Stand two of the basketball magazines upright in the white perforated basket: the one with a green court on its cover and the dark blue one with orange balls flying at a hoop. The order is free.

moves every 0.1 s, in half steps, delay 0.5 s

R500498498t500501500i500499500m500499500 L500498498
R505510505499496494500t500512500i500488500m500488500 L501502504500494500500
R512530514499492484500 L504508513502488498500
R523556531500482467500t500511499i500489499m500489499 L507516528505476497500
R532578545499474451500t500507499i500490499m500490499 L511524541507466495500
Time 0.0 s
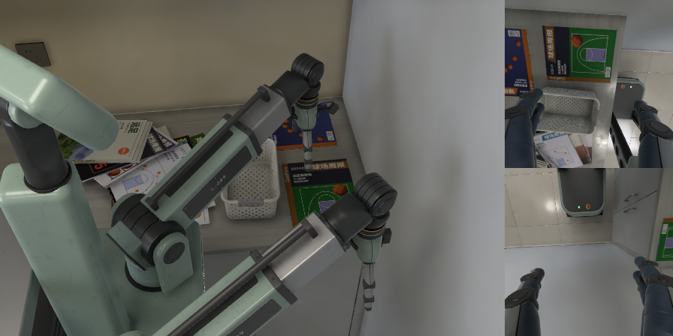C547 R553764421500600500490500599126t500425646i512574647m488574647e533713408 L529775525500600500510500401126t500575645i512426647m488426647e512721508

R539586554499464441500t500506500i500489500m500489500 L513530549509456494500
R544582559496458434500t500506500i500488500m500488500 L514534554509452494500
R545568563496454432500t500506500i500488500m500488500 L514534556509450494500
R547554566496452432500t500507500i500488500m500488500 L514536556509450494500
R548540572494450434500t500508500i500488500m500488500 L516534556509450494500
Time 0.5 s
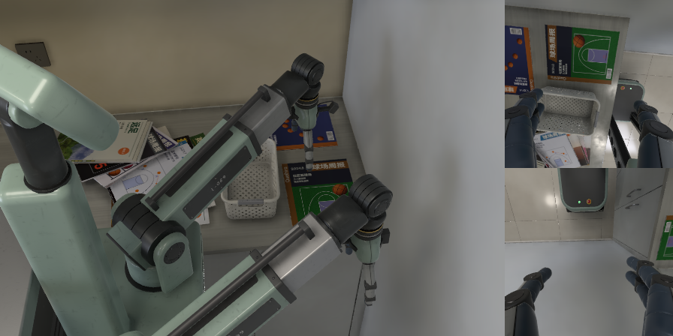C547 R555769423509600500485502599105t500438646i512560647m488560647e529719411 L530776527501600501517501402126t500575645i512426647m488426647e512723510

R548530578494448436500t500509500i500488500m500488500 L516534554509450494500
R543522585493446438500t500509500i500488500m500488500 L516534554509450494500
R534516590493444438500t500509500i500488500m500488500 L516534554509452494500
R521512595493444440500t500509500i500494500m500494500 L514536556511452494500
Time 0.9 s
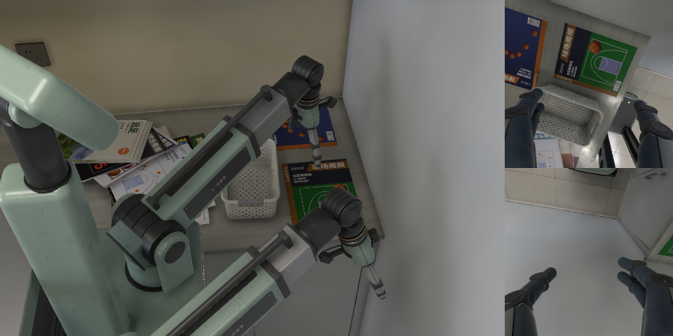C547 R562782432541591503467512594083t500446646i512546647m488546647e518734415 L532781536503600506541504409126t500575645i512426647m488426647e513727515

R508512599493442442500t500511500i500495500m500495500 L516534556511452494500
R493512601492440444500t500512500i500496500m500496500 L516536556511450494500
R479514602494438446500t500512500 L516534556509450494500
R465520599493436448500t500504499i500495499m500495499 L516534554509450494500
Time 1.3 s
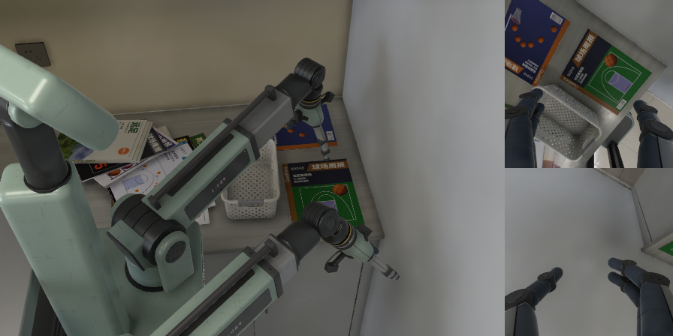C547 R570786445566574515449529581059t500456646i512532647m488532647e512746418 L534787544504599511564506423126t500575645i512426647m488426647e516732520

R453526597495434450500t500511496i500490497m500490497 L516534554509450494500
R447538590495432452500t500505499i500496499m500496499 L516534554509450494500
R445554579496430455500t500511498i500494499m500494499 L516536554509450494500
R451572564498430455500t500497502i500506502m500506502 L516534556511452494500
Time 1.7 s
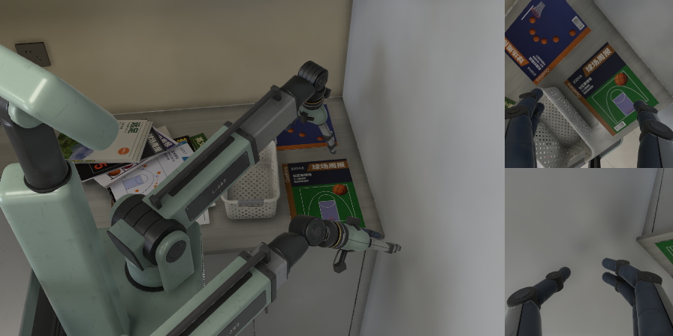C547 R572788460578552534440549563040t500468646i512525647m488525647e507757421 L537793553503598518582508443126t500575645i512426647m488426647e519737525

R462584550500430455500t500496502 L516536556511452494500
R469586537501432453500 L514548554509454494500
R470580531499434453500 L513570551509458494500
R471574527495434450500i500501500m500501500 L508598542507470495500
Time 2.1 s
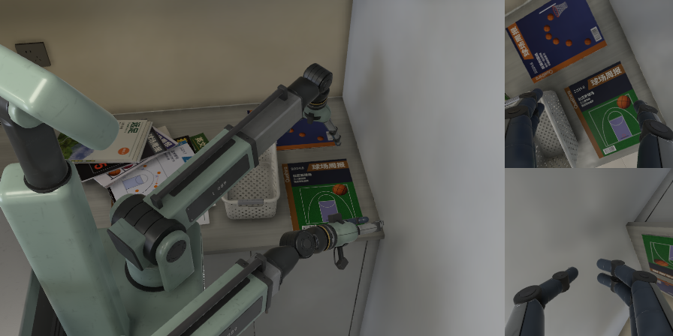C547 R566792476574534559438568539024t500478644i512519645m488519645e505769420 L539798562501597522594507467126t500575645i512426647m488426647e522742531

R475574524491436450500 L504620533505482497500
R478582518487436451500 L502618523
R482590511484436452500 L499602514
R484598501482436454500 L499570508
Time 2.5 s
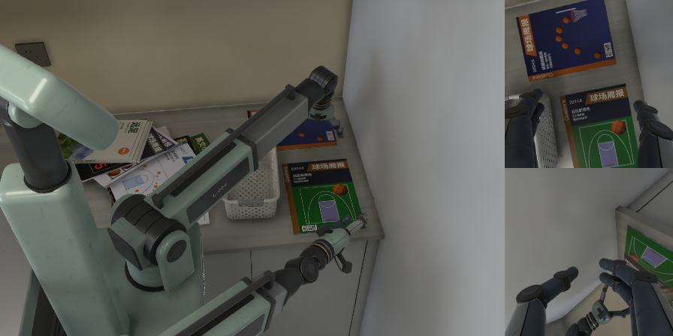C547 R559805485552517584448584515031t500475646i512524647m488524647e511786417 L542806572497596527600504495126t500575645i512426647m488426647e527748536

R487608492480436456500
R491602484481442460500
R493588480484452468500
R497560483488466479500
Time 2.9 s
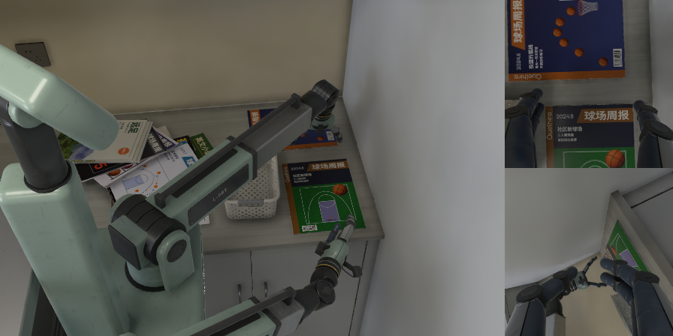C547 R555815489528512595467594498032t500475646i512524647m488524647e522798416 L542822576496596529600503503126t500575645i512426647m488426647e528763540

R498534487492480488500 L500498498
R499514494
hold
hold
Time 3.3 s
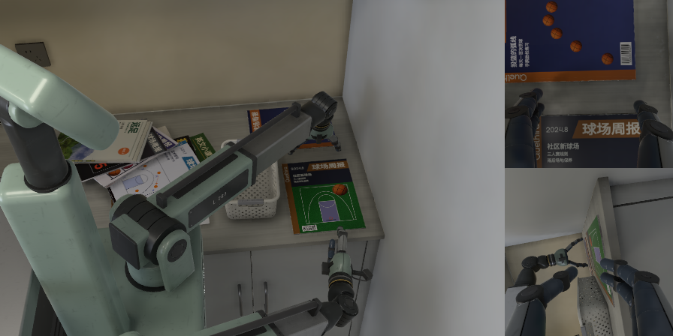C547 R552831488500518598493598482032t500475646i512524647m488524647e535809415 L542829577496596529600503503126t500575645i512426647m488426647e528768541

hold
hold
hold
R500496498 L500496498
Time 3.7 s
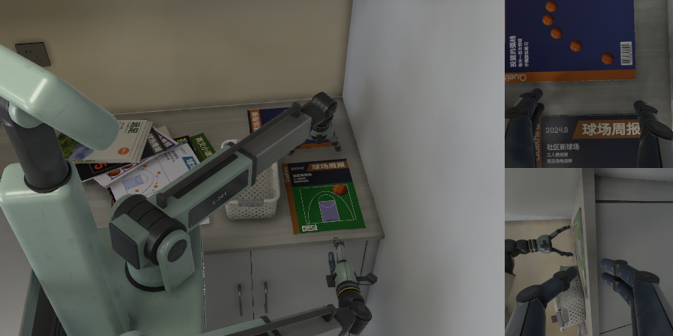C547 R551837486490522597502597478032t500475646i512524647m488524647e539811415 L542829577497596529600503503126t500575645i512426647m488426647e528768541

L500494498
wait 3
L500500498
L501512496
L499526494
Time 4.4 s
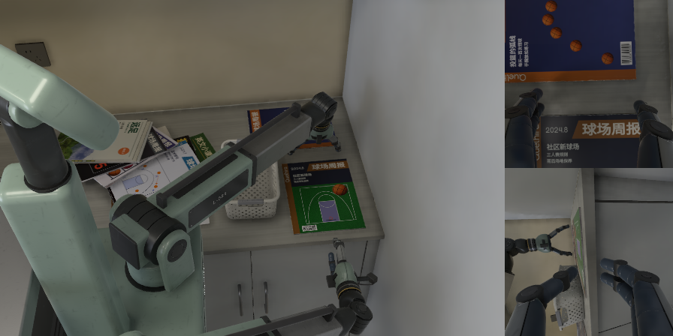C547 R552837486490523597502597478032t500475646i512524647m488524647e539811415 L542829577497596529600503503126t500575645i512426647m488426647e528768541

L500532492
L500530490
L502520476
L504510458
L507502428498500500500
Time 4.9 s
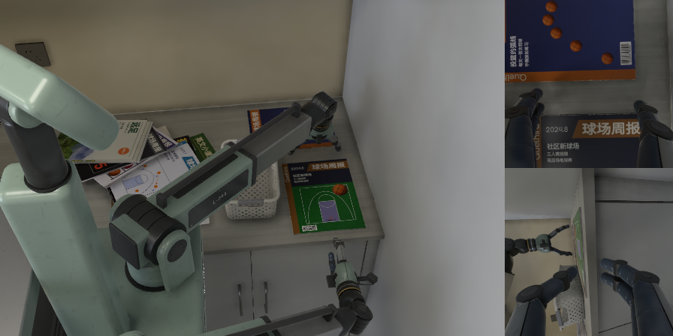C547 R552837486490523597502597478032t500475646i512524647m488524647e539811415 L542830577497596529600503503126t500575645i512426647m488426647e528769540

L510500400494500501500
L514500381
L513500374494500501500
L511500386
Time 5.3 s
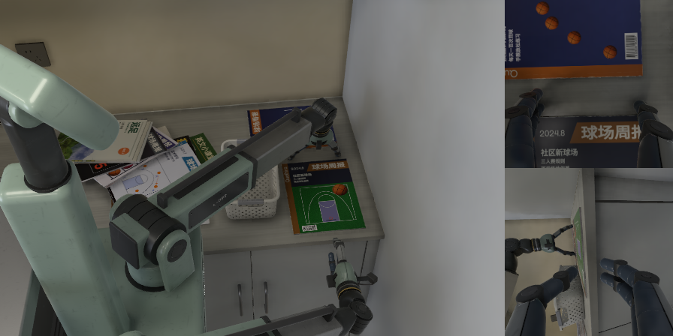C547 R552837486490523597502597478032t500475646i512524647m488524647e539811415 L542834575497596529600503503126t500575645i512426647m488426647e528772538

L510500404
L507500428
L506500448t500499500
L502500468
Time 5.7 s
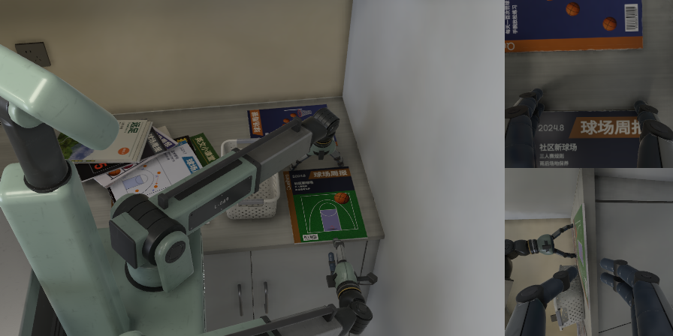C547 R552837486490523597502597478032t500475646i512524647m488524647e539811415 L544834561497596527600502503126t500576645i512426647m488426646e528772525

L501500482t500498501
hold
hold
Lm500501500
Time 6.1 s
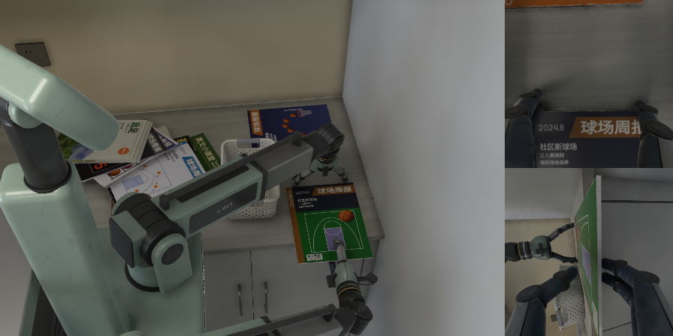C547 R552837486490523597502597478032t500475646i512524647m488524647e539811415 L545834547497596526600502503126t500576645i512426647m488426646e528771514

L500500498
Rt500505500i500495500m500495500 L500496500
L500480512
R502500500t500505500i500495500m500495500 L497462528
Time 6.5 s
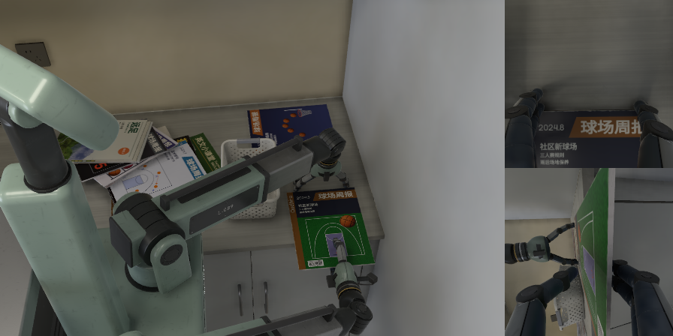C547 R552837486490523597502597478032t500475646i512524647m488524647e539811415 L545834544497597526600502503126t500575645i512426647m488426646e528771512

R500502500t500505500i500495500m500495500 L491450561
R500504500t500505500i500495500m500495500 L485448591t500501500
Rt500505500i500495500m500495500 L480458616
Rt500505500i500495500m500495500 L478472630m500499500
Rt500505500i500495500m500495500 L475482636
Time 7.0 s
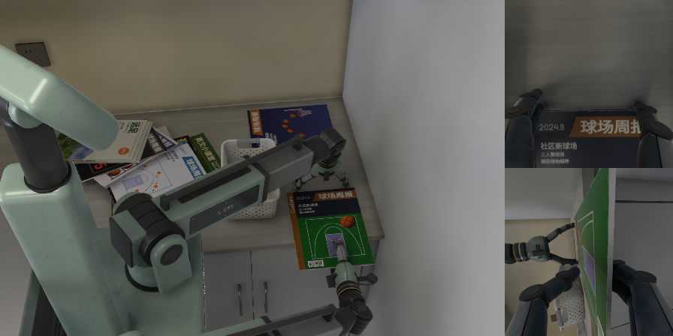C547 R552837486490523597502597478023t500480646i512520647m488520647e539811415 L545832545497597526600503503126t500574646i512426647m488426646e528770514

R500498498t500505500i500495500m500495500 L470488637
Rt500505500i500495500m500495500 L463490635
Rt500505500i500495500m500495500 L451492631
Rt500501500i500494500m500494500 L436494624
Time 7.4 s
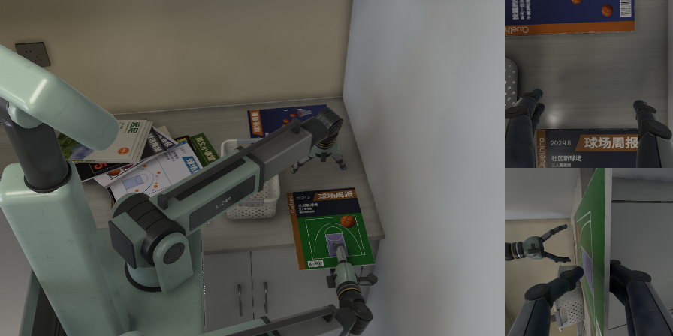C547 R552837487490523597503597478012t500485646i512514647m488514647e539812415 L543826561497597526600503503126t500575646i512426647m488426646e527765527

Rt500505497i500496498m500496498 L425498618
Rt500514493i500490495m500490495 L413504608
Rt500523487i500484491m500484491 L404508600
Rt500525485i500482490m500482490 L394516588
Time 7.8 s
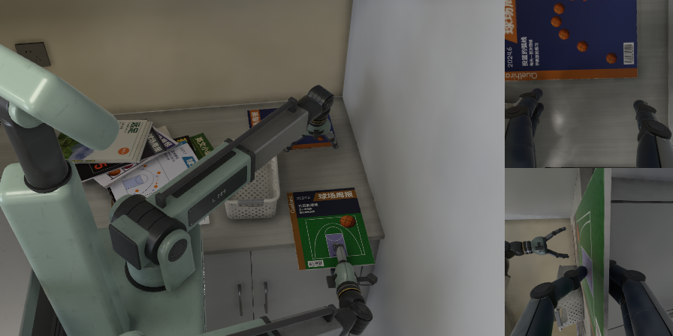C547 R552837486490523597502597478002t500490646i512509647m488509647e539812415 L538825581497597525600503503126t500575646i512426647m488425646e524764546

Rt500524486 L390520577
Ri500482491 L401520561
Rm500482491 L421516544
L451508525
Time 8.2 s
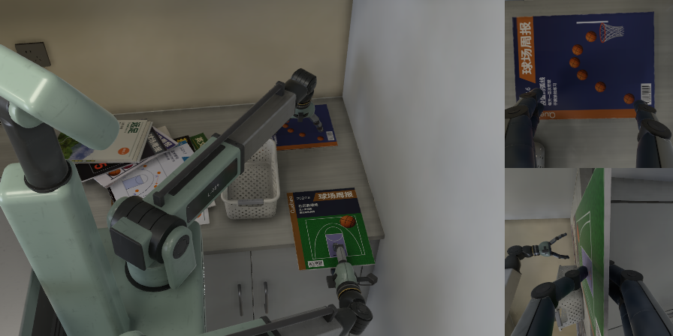C547 R552837487490523597502597478000t500492645i512507646m488507646e539812415 L526825599497597525600503503126t500575646i512426647m488425646e515764562

hold
hold
hold
L498498500
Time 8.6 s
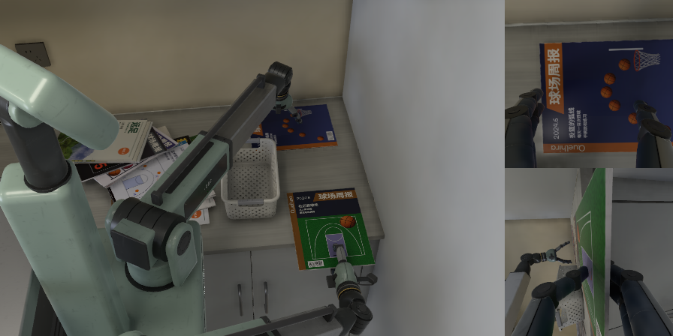C547 R552837487490523597502597478000t500493645i512507646m488507646e539812415 L510828610497597526600503503126t500575646i512426647m488425646e502767572

hold
hold
hold
hold
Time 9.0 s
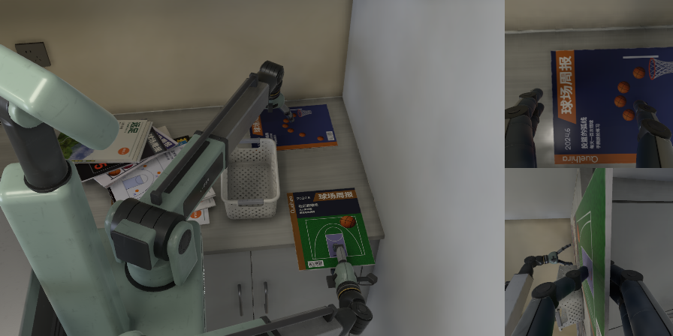C547 R552837487490522597502597478000t500493645i512507646m488507646e539812415 L507829612497597526600503503126t500575646i512426647m488425646e499768573

hold
R501500496
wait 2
R500490498504500501500 L500506498
R500478500510500502500 L500516498
R500456500522500502500 L500526498
R500436500532500504500 L500528498
R501424496538500503500 L500526498
R502418490540500503500 L500522498
R503418484542500504500 L502518498t500499500
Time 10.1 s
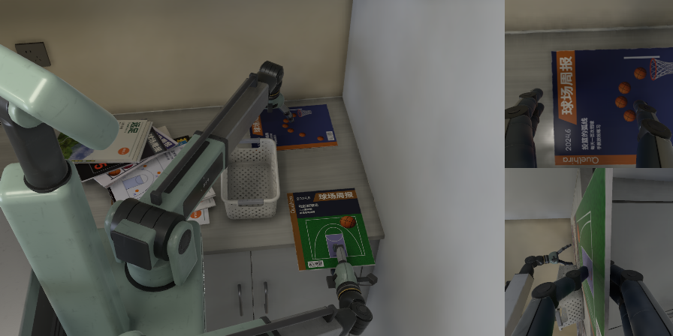C547 R552837486490521597502598479000t500493645i512507646m488507646e539812415 L507830612497597526600503503126t500575646i512426647m488425646e499769573

R504418480542500504500 L506516499
R505420474544500504500 L511514498
R506420469544500506500 L514514499
R507422463544500506500 L521512496t500497500m500501500
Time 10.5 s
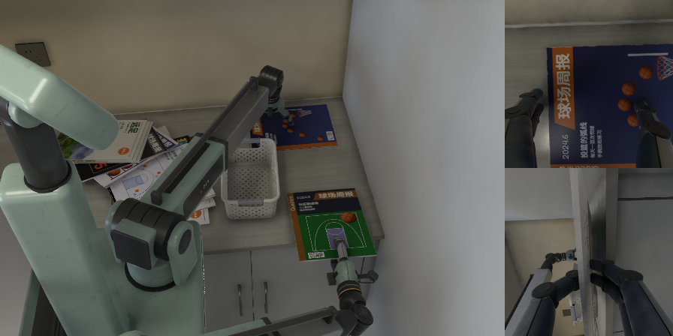C547 R551826486490504599501600496000t500492645i512507646m488507646e539812414 L507834612497596526600502503126t500576645i512426647m488425646e498772573

R508422457542500506500 L528512493t500497501
R509426453542500504500 L533512488m500502501
R508426447542500504500 L538514483
R509428441544500504500 L540512481m500504502
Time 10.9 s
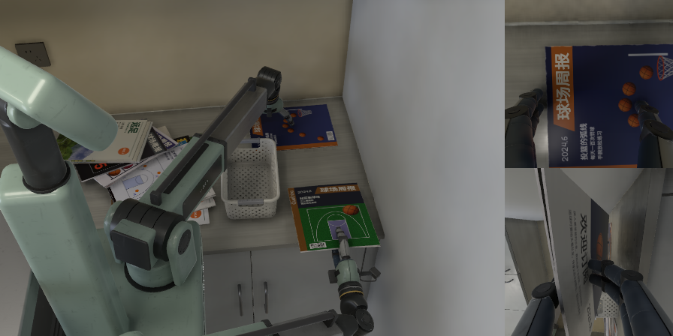C547 R552814483490483598499598517000t500491646i512506645m488506645e539812411 L507834612499596526600500503126t500576645i512426647m488425646e498772573

R510430435544500504500 L541512477m500505502
R511434431544500504500 L539512477m500507503
R512436427544500504500 L537512474t500496502
R510440423544498504500 L538512472m500508503
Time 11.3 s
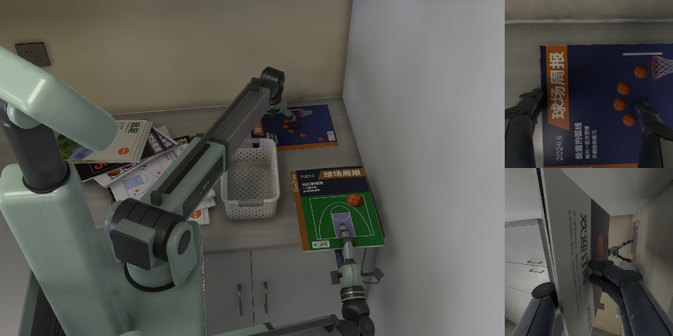C547 R553802476491462592496593538000t500491646i512506645m488506645e540812409 L511834611499596527600500503126t500576645i512426647m488423645e501772572

R511442417544500504500 L536512472t500495502m500508503
R513446411542500504500 L534512470t500495502m500509503
R513448409542500506500t500525485i500484493m500484493 L532512469
R512452405542500506500 L532512469t500494503m500510504
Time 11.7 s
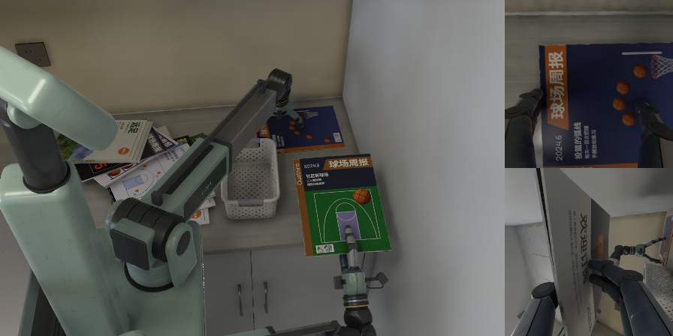C547 R554791465492443581494582557000t500491646i512506645m488506645e540813405 L516834609499596527600500503126t500577645i512426647m488423645e505772570

R512456403544500504500 L530512469
R513460397544500504500 L526512472t500493503m500510504
R513466399542500504500 L521510473m500511504
R512472415536498505500 L516492481
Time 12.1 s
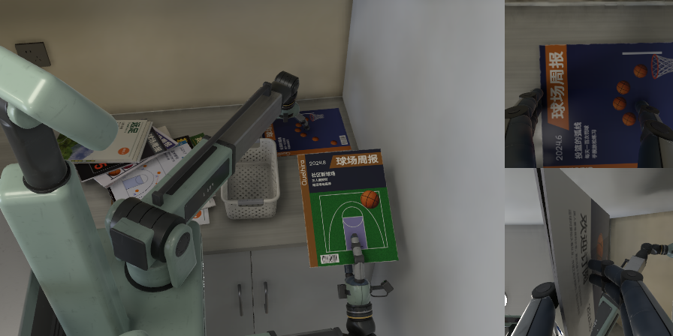C547 R555782452493426567493567573000t500491646i512506645m488506645e541814401 L520834605499596527600500504126t500577645i512426647m488423645e509772567

R510480435526500503500 L512474488499502506500t500493503m500511504
R505488462516500501500 L511466506509502506500t500493502m500512504
L509464528521500506500t500496501
Rt500526484 L510474545535500507500t500503499m500496499
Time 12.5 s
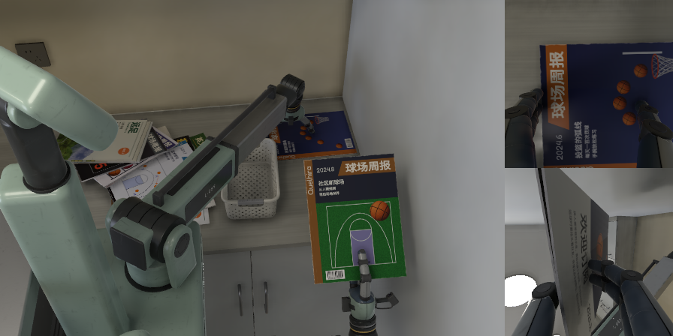C547 R557775436495413550491550586000t500491646i512506645m488506645e541815397 L524834602499596527600500504126t500577645i512426647m488424646e512772564

R501498496 L512486555542500506500t500505498m500492497
R500498498502500500500 L513494559546500505500t500505498m500492497
L513498561548500505500
L513500563548500505500
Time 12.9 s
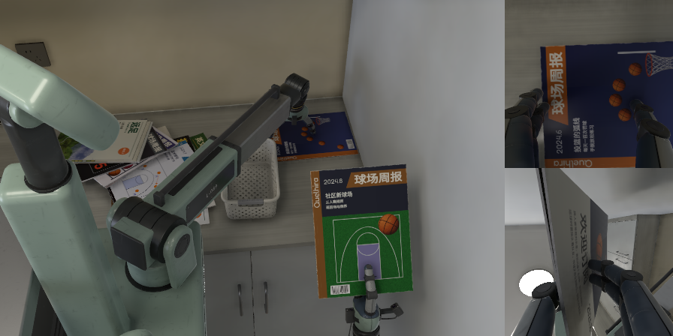C547 R558773428496408540491540591000t500491646i512506645m488506645e541816395 L525830603496595532600503503121t500569648i512426647m488435650e515769562

L513500563548502505500
L513500563548502505500m500499500
L513502559548502505500
L513500551542500504500
